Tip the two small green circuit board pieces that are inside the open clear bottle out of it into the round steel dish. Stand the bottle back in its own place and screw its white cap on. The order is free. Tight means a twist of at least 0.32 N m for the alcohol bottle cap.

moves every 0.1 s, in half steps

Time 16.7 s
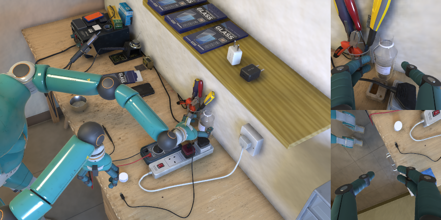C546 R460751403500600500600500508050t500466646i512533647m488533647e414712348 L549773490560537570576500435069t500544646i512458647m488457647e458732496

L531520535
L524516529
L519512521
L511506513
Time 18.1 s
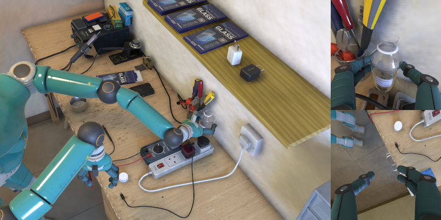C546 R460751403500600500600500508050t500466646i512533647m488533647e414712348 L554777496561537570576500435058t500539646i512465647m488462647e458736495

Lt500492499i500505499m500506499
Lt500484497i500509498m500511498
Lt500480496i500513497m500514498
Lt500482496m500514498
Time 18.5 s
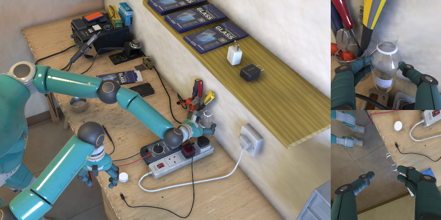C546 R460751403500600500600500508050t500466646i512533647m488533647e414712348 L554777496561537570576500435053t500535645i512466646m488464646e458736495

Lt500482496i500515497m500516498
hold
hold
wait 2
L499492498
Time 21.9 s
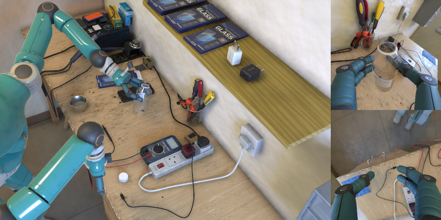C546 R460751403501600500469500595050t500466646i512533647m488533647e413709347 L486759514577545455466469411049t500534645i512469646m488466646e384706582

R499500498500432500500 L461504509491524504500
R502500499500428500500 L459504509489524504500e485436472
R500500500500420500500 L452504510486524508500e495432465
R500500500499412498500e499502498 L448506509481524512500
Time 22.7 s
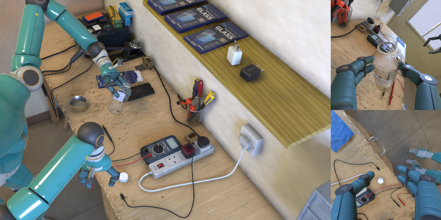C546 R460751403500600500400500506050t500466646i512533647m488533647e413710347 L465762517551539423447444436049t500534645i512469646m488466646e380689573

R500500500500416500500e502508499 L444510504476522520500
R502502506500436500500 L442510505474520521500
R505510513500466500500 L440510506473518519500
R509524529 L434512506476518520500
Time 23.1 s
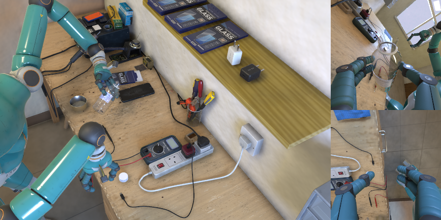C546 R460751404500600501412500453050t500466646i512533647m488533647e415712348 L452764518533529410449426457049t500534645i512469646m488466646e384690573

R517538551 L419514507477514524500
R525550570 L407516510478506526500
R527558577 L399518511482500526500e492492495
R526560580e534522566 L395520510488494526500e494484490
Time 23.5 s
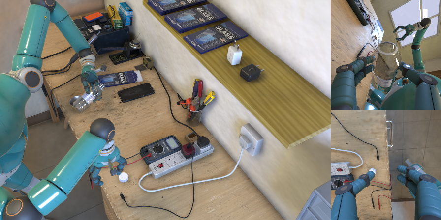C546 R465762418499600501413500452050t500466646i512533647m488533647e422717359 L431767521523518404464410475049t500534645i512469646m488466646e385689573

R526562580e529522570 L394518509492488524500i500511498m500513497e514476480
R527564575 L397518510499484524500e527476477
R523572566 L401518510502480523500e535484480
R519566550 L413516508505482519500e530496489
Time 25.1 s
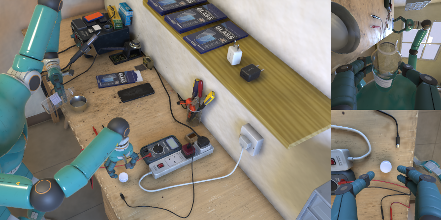C546 R472784438500600501413500452050t500466646i512533647m488533647e429727378 L399774523537524410509403477049t500534645i512469646m488466646e394686569

L503506497485492534500
L506504498485492534500
L506504498484492532500
L506502498482490531500
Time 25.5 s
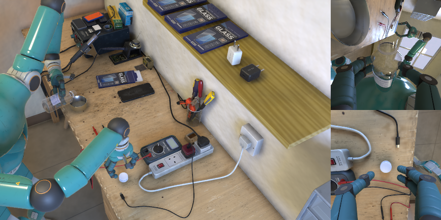C546 R472784438500600501413500452050t500466646i512533647m488533647e429727378 L400775522536523410534406490049t500534645i512469646m488466646e397688569

L508502499482492531500
L509500501482492531500
L509498501481492529500
L511496502479494529500
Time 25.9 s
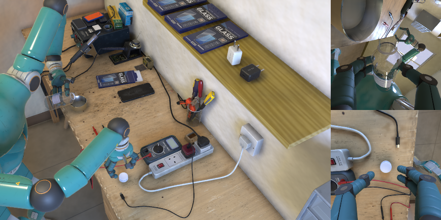C546 R472784438500600501412500452050t500466646i512533647m488533647e429727378 L402774522537518409554416506049t500534645i512469646m488466646e399691570

L512496504480494531500
L513494506482494531500
L513492506481494529500
R500504500 L513492506480496531500
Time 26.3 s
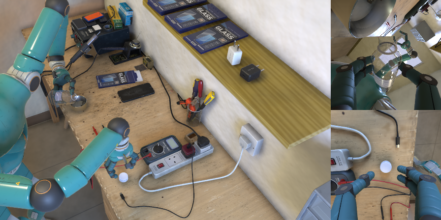C546 R472784438500600501412500452050t500466646i512533647m488533647e429727378 L405773524537513408572433519049t500534645i512469646m488466646e400692571

R500508500 L516494507480496531500
R500514500 L516494507482496531500e497504503
R500520500 L516494509482496531500
R498526501 L516494509480496531500
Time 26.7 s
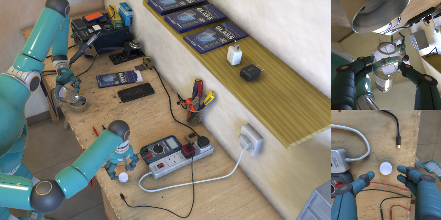C546 R472787438500600501412500452050t500466646i512533647m488533647e429728378 L408772525537509407584455529049t500534645i512469646m488466646e400692571

R498528501 L516494509480496531500
R501524502 L517494511480498531500
R501520502 L517494511479498529500
R500518500 L517496511481498529500
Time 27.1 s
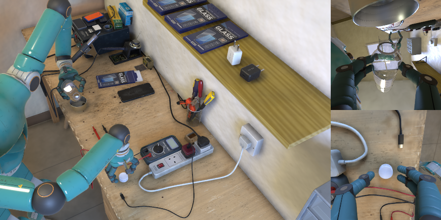C546 R472792439500600501413500452050t500466646i512533647m488533647e429731378 L412770527537504407591478535049t500534645i512469646m488466646e401694572

R500518500 L517498511485498527500
R500514500 L514498508488498520500
R500510500 L508498503492500512500
L503500501496500506500
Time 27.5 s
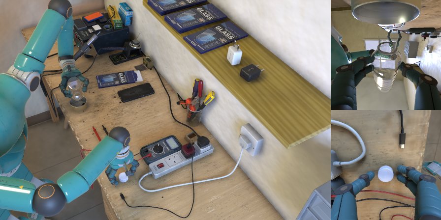C546 R472795439500600501413500452050t500466646i512533647m488533647e429733378 L415770529537501407593496537049t500534645i512469646m488466646e402695572

R500502500 L500500500
hold
hold
Rt500505500i500495500m500495500 L500498500514500469500
L500496500527500436500
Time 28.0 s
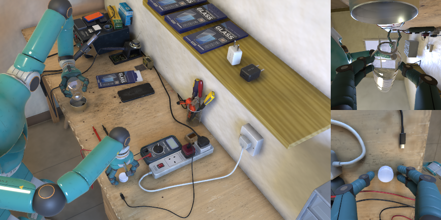C546 R472795439500600501413500452049t500466646i512532647m488532647e429733378 L415770529537501407592487537049t500534645i512469646m488466646e402695572

Rt500505500i500495500m500495500 L500496500535502414500
Rt500506500i500495500m500495500 L500496500540502403500
Rt500506500i500495500m500495500 L500496500540500399500
Rt500506500i500495500m500495500 L500496500540500399500e482496505
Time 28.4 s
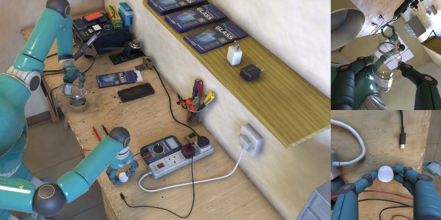C546 R472795439500600501413500452036t500474646i512526647m488526647e429733378 L415769529538501407559423523049t500534645i512469646m488466646e400694572

Rt500506500i500495500m500495500 L500496500542500398500
Rt500506500i500495500m500495500 L500496500542500398500
Rt500501500i500495500m500499500 L498496501542502398500
R500498500t500504498i500498499m500497499 L502496499541502405500
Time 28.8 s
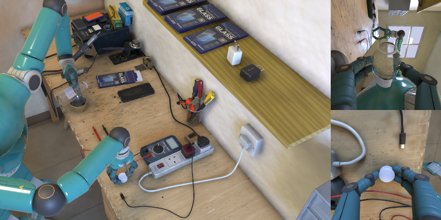C546 R472795439500600501413500452028t500478646i512522647m488523647e429733378 L415768529538500407497400499049t500534645i512469646m488466646e396693573

R500488500t500511496i500493498m500492498 L519494488529500435500
R500472500t500518493i500489496m500487496 L538490475516500470500
R497446499t500518493i500487495m500486495 L562484461514500482500e479474489
R493424498i500486495m500485495 L581480450517500478500e475476490
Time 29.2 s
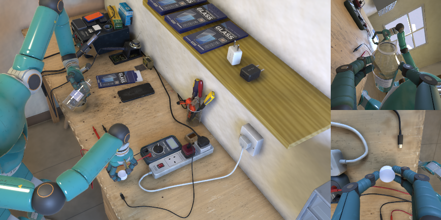C546 R472789438500600501413500452026t500480645i512521646m488523647e429730377 L423766524537503407456413479049t500534645i512469646m488466646e393689571

R488408496 L587478441519500476500
R483404494i500487496 L588482438519498478500
R477404490e491442486 L586484435519500478500
R470404488 L583488432521502477500
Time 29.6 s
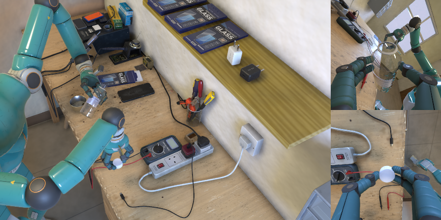C546 R469769437500600501412500452025t500479645i512521646m488522647e427719375 L441762510538509408441426468049t500534645i512469646m488466646e390687571

R467404487 L579494427522502474500
R465408488 L574498420522504474500
R467412487e483444489 L568500414523506476500
R470422488498500501500e477436492 L562502410523506476500
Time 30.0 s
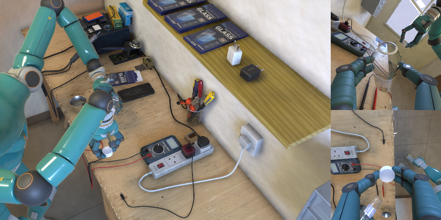C546 R462750435500600501412501452025t500479645i512521646m488522647e424707372 L456761496537516409428442461049t500534645i512469646m488466646e395694574

R477442492e481450495 L553504405521508477500
R488462496 L544504402519510478500
R497484497 L535508397517512478500
R499496498 L525508396518514480500
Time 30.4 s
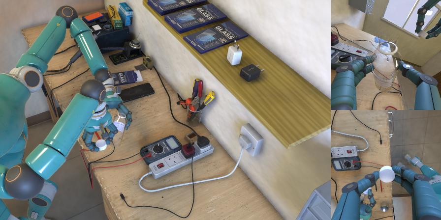C546 R458739433500600500412500452025t500479645i512521646m488522647e422700371 L467763472533524409415465460049t500534645i512469646m488466646e408710577

L518506407515512484500
L517504421511508485500
R501504502 L515504421511510485500
R508510503 L517508410514512482500
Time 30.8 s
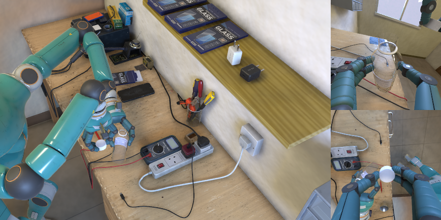C546 R458739433500600500412500452025t500479645i512521646m488522647e422700371 L470764453529530409409480464049t500534645i512469646m488466646e423723571

R515520505 L517518406516514481500e586516433
R528536511 L512544436516512481500
R539550519 L504564471514508482500
R548554524 L502554493508504488500
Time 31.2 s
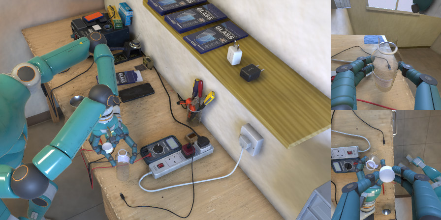C546 R464747436499600500412500452025t500479645i512521646m488522647e424705375 L472773439526536410404497471049t500534645i512469646m488466646e436730561

R547548521 L500532500504500494500e500538500
R534534515 L500514500
R521520509 L498504501500500500500
R510508505 Lt500484497m500514497
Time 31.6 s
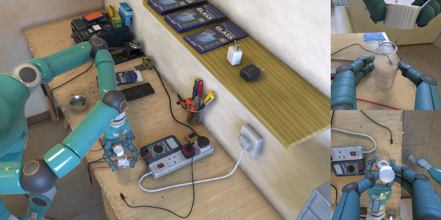C546 R472754439499600500412500452025t500479645i512521646m488522647e427709381 L472777439527537411404500472049t500534645i512468646m488466646e436734561

hold
R500500500
hold
R500502500499500498500
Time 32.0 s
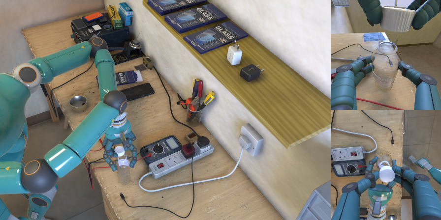C546 R472755439500600500412500452025t500479645i512521646m488522647e427709381 L472777439527537411404500472049t500534645i512468646m488466646e436734561

R503506503494500496500
R507512506487500494500
R507510506487500494500
R503508503492500495500
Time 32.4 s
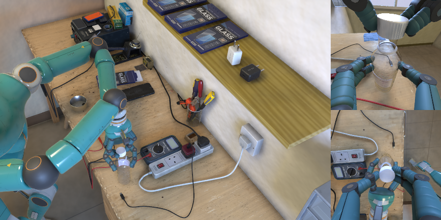C546 R473757440503600493413500452025t500479645i512521646m488522647e427709385 L472777439527537411404500472049t500534645i512468646m488466646e436734561

R502508499
R502508499
R503506497
R502504495
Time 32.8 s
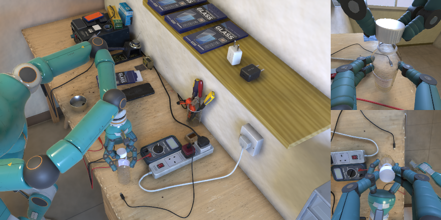C546 R474758440505600492413500452025t500479645i512521646m488522647e427709385 L472777439527537411404500472049t500534645i512468646m488466646e436734561

R503504497505500502500
R501504497508500505500
R502504499
R500502500503500501500
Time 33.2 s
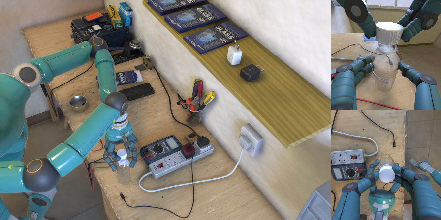C546 R474759439502600495412500452025t500479645i512521646m488522647e427711383 L472777439527537411404500472049t500534645i512468646m488466646e436734561

hold
R500500500
Rt500520492i500484494m500482494
R500506500505500502500t500523490i500481493m500479492
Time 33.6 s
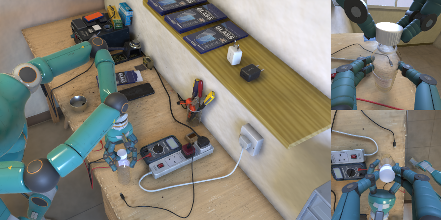C546 R474759439502600496412500452025t500480645i512521646m488522646e427711383 L472777439527537411404500472049t500534645i512468646m488466646e436734561

R502510499508500505500t500524490
R501510497506500504500i500481493
R500506500503504501500
R500504500500522500500e500496500
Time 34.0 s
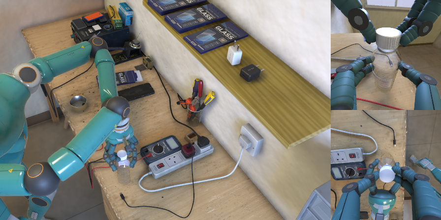C546 R474761439500600500411500455025t500480645i512521646m488522646e427713381 L472777439527537411404500472049t500534645i512468646m488466646e436734561

R502504499500544500500
R501504497500572500500
R499504498502594499500e498492494
R499504498502604499500
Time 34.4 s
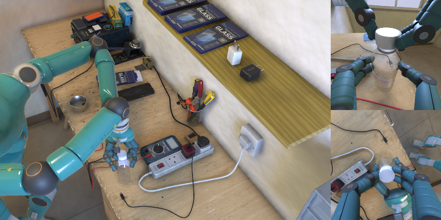C546 R474761439500600501401500510025t500480645i512520646m488522646e427711381 L472777439527537411404500472049t500534645i512468646m488466646e436734561

R499502498501606502500
R499504498501606502500e497488499
R499504498500608500500
R499502498500606500500
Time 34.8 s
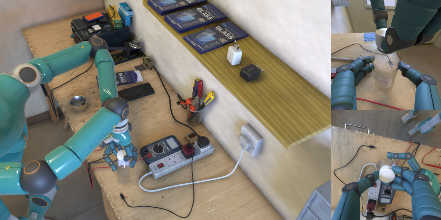C546 R473761438500600500438500578025t500480645i512521646m488522646e426709380 L472777439527537411404500471049t500534645i512468646m488466646e436734561

R499502498500606500500
R500504500500606500500e498492501
R498504501501606502500
R498502501501606502500e496488501
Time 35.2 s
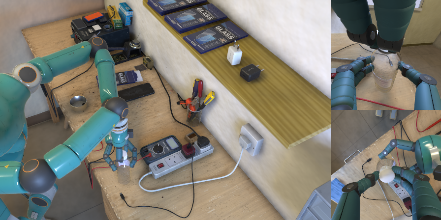C546 R473761439500600500502500600025t500480645i512520646m488522646e426708380 L472777439527537411404500471049t500533645i512468646m488466646e436734561

R499502498500606500500
R498502501500606500500e497486503
R498504501500606500500
R501504502501606502500
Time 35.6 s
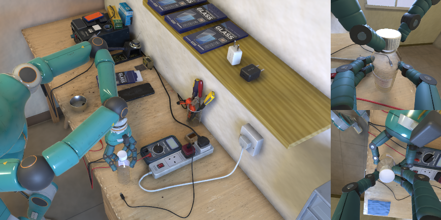C546 R473761439501600499579500562025t500480645i512521646m488522646e425705381 L472777439526537411404500472049t500534645i512468646m488466646e436734561

R501502502501606502500e496486506
R501502502500606500500
R501504502500606500500
R501504502501606502500e495490504
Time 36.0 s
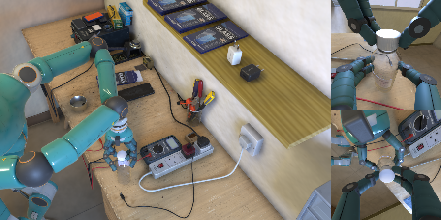C546 R473761439500600499600500497025t500479645i512520646m488522646e425703382 L472777439526537411404500472049t500534645i512468646m488466646e436734561

R501502502503606501500
R501502502500606500500e494484507
R503504501500606500500
R503504501501606502500
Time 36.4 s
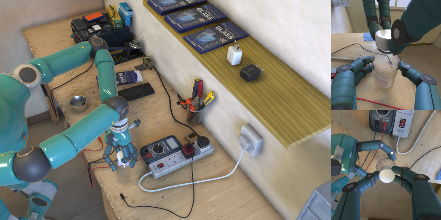C546 R473762439500600500560500420025t500479645i512520646m488522646e424699384 L472777439526537411404500472049t500534645i512468646m488466646e436734561

R503502501501602502500e494486507
R503502501500586500500
R501502502500566500500
R500502500500550500500
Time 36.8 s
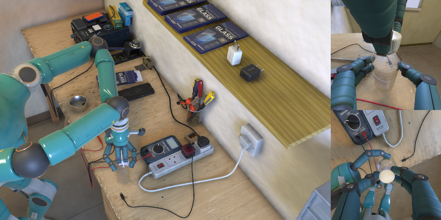C546 R473762440500600500512500401024t500479645i512519646m488522646e423697385 L472777439526537411404500472048t500533645i512469646m488466646e437734560

R502502499500536500500
R500502500502520499500t500525489i500485495
Lm500515496
R499502498500504500500
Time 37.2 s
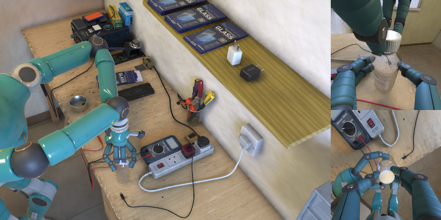C546 R473762440500600500496500400024t500479645i512517646m488522646e423697385 L472777439525537411404500473048t500533645i512469647m488466646e437734560

hold
Rt500518493i500490496m500484495
R502500499t500505498i500497499m500495499
R500498500t500499500i500501500m500501500
Rt500498500i500503500m500502500
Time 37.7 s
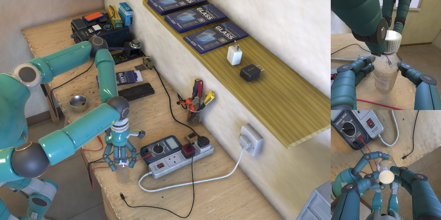C546 R474762440500600500496500400025t500478645i512517646m488523646e423697385 L472777439525537411404500473048t500533645i512470647m488466646e437734560

Rt500497500i500504500m500503500
Rt500496500i500507500m500504500
R499496498t500492499i500512500m500507500
R499480498t500493500i500510501m500504500
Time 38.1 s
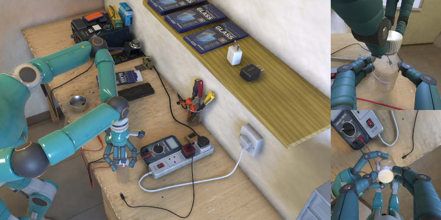C546 R473761439500600500495500400037t500472646i512524646m488528646e423696385 L472777439526537411404500472048t500534645i512470646m488467645e436734561

R496460495t500496500i500506501e489476500 L500496500
R484438485e480462488 L500484500
R470426473e474456471 L503468503500496500500
R454434458 L515448511500486500500
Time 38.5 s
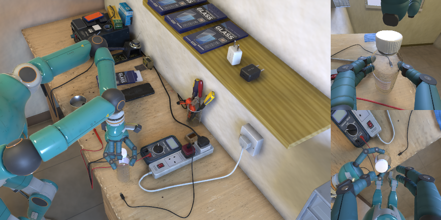C546 R470749436500600500495500400045t500468646i512530647m488530646e419689382 L473774440528537411405500470048t500534645i512470646m488467645e436732561

R442450445 L528434522500476500500
R436464439 L542434531503470501500
R437472441 L555442537508468505500
R450480453 L574454542517472511500
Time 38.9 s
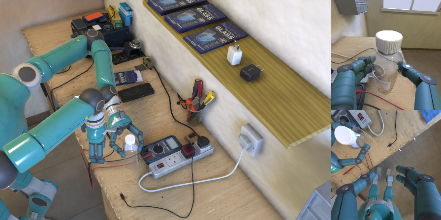C546 R457740424500600500494500400045t500468646i512530647m488530646e410682366 L482761446544540420413500451048t500534645i512470646m488467645e433726564

R468486467e473484468 L587466544523476515500
R485494484e486490486 L587476544523478515500
L581484544519476516500
L573490540514470514500
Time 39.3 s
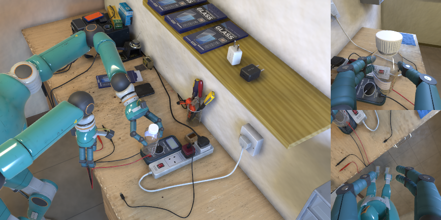C546 R452738420500600500494500400045t500468646i512530647m488530646e406680361 L501756456552558437423500437048t500534645i512470646m488467645e436718560

L564492538511466511500
L554492535507464506500
L547494533505462502500e513490482
L539496530503462501500
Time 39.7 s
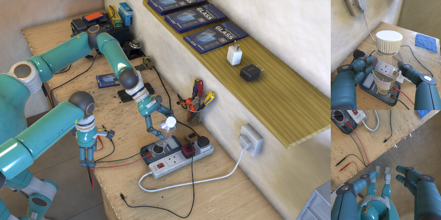C546 R452738420500600500494500400045t500468646i512530647m488530646e406681361 L512754463561564453439500421048t500534645i512470646m488467645e439717555

L533496526501462497500
L526496522500462496500
L521496522500464494500
L519496521497464493500
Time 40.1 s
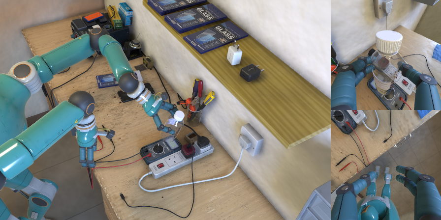C546 R452738420500600500494500400045t500468646i512530647m488530646e406681361 L520753470574562475467501406048t500534645i512470646m488467645e442717552

L519498521497464493500
L518498519499464492500
L516498520501462491500
L513498518501464491500
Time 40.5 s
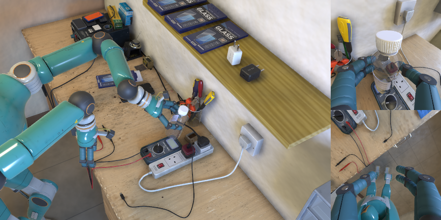C546 R452738420500600500494500400045t500468646i512530647m488530646e406681361 L524752475582557496494501400048t500534645i512470646m488467645e446719546

L513498518503464490500
L513498518502464489500
L511498517502464489500
L509498518504464488500
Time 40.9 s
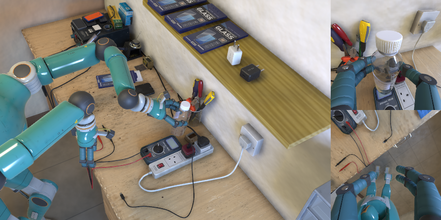C546 R452738420500600500494500400045t500468646i512530647m488530646e406681361 L527752479585551516518501402048t500534645i512470646m488467645e450721539

L508500516504466488500
L508500516504466488500e519504454
L511500517505464490500e517490449
L522504517505464490500e516484442
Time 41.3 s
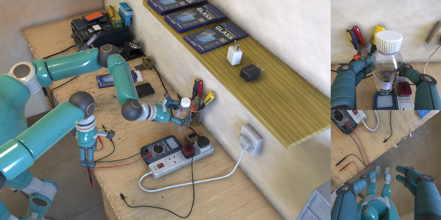C546 R452738420500600500494500400045t500468646i512530647m488530646e406681361 L529751484580542542546501411048t500534645i512471646m488467645e454721529

L537508518505464490500e517480432
L557518519503466492500e516490419
L573514517502468493500
L570526516502472495500
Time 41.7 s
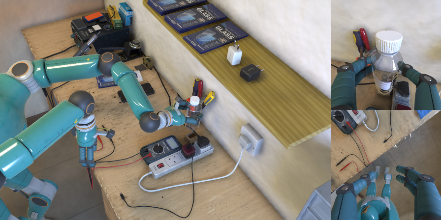C546 R452738420500600500494500400045t500468646i512530647m488530646e406680361 L540753488569535563567499426048t500534645i512471646m488467645e457720512

L564540516503478497500
L556544517503486497500
L541554518502494495500
L529560519
